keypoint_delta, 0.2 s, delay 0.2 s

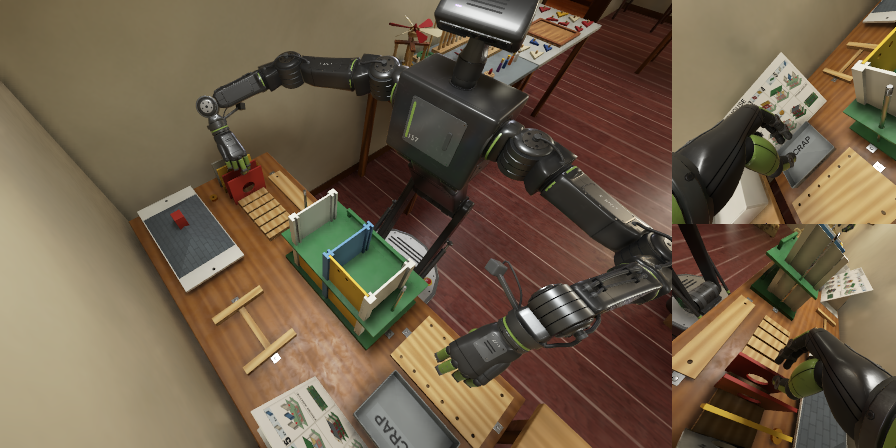R -310 787 790, 1 100 -1, 64 -1 -77, 17, tips 15 31 124, 24 63 126, 6 63 125, -10 40 66, -21 40 59. L 252 631 124, -1 100 1, 90 1 43, 21, tips 15 -29 124, 24 -64 126, 7 -65 125, -10 -41 66, -22 -39 60. Base. Camera 939, 3 82 57, 100 -4 0

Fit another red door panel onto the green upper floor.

R501507497497501507503501500t500500500i500500500m500501500r500500500l500500499 L500500500504500502495500498t500501500i500499500r500500500l501500500
